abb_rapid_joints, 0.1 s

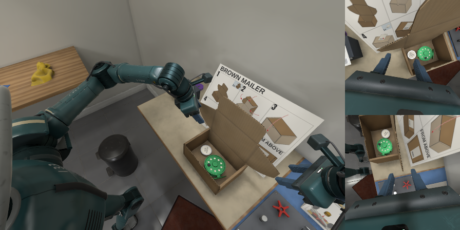R joints 83 31 -43 58 -99 106 -68, 605 -242 1050, 12 42 -90, 99 1 14, 45. L joints 96 29 -77 93 -103 85 31, 556 74 1042, 43 -17 -89, -51 -85 -8, 61. Torso joints 337. Base. Camera 279 -202 1502, 32 55 -77, 83 -55 -5
T_ROB_R: MoveAbsJ [82.7,31.2,-43.1,57.6,-99.3,105.9,-68.3], vmax, fine, tool0;
T_ROB_R: g_MoveTo 45.3;
T_ROB_L: MoveAbsJ [95.5,29.3,-76.8,93.3,-102.6,85.0,31.5], vmax, fine, tool0;
T_ROB_L: g_MoveTo 61.4;
Set_torso [336.9];
Set_base [0.0,0.0,0.0];

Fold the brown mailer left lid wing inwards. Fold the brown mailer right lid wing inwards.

T_ROB_L: MoveAbsJ [94.9,31.6,-75.0,91.1,-98.8,83.3,17.7], vmax, fine, tool0;
Set_base [-0.1,0.0,0.0];
